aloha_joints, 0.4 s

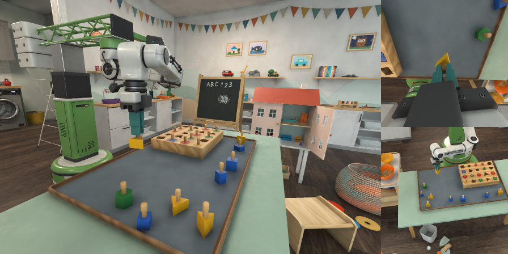R joints -5 83 80 80 -81 -98 -86, 771 -322 901, 0 0 -100, 22 -97 0, 12. Torso joints 318. Base. Camera 1152 -730 1050, -41 88 -24, 90 43 3
[-0.095, 1.455, 1.398, 1.391, -1.422, -1.717, -1.500, 0.13, 0.318, 0.000, 0.000, 0.000]

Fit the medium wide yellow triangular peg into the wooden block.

[-0.358, 1.436, 1.409, 1.578, -1.436, -1.732, -1.291, 0.00, 0.320, 0.000, 0.000, 0.000]
